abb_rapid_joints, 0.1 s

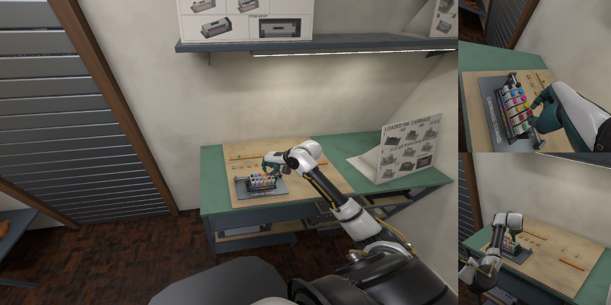R joints 3 47 115 57 -70 -10, 449 -345 107, 4 1 -100, 87 48 4, 4, tips 15 34 123, 17 61 125, 7 45 62, -10 43 56, -22 41 51. Torso joints 398. Base. Camera 75 -31 665, 69 -22 -69, -31 -95 0
MoveAbsJ [2.7,47.2,115.2,56.7,-69.9,-9.9], vmax, fine, tool0;
g_MoveTo 3.8;
Set_thumb [15.1,34.1,123.5];
Set_index [16.5,60.8,125.4];
Set_middle [6.5,45.1,62.3];
Set_ring [-10.2,42.9,56.2];
Set_little [-22.1,41.3,51.3];
Set_torso [398.1];
Set_base [0.0,0.0,0.0];

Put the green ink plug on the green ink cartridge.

MoveAbsJ [10.3,41.2,111.9,54.0,-77.1,-12.4], vmax, fine, tool0;
g_MoveTo 3.4;
Set_thumb [15.0,34.3,123.4];
Set_index [16.5,60.5,125.3];
Set_middle [6.5,45.1,64.3];
Set_ring [-10.2,41.9,58.2];
Set_little [-22.1,41.3,53.3];
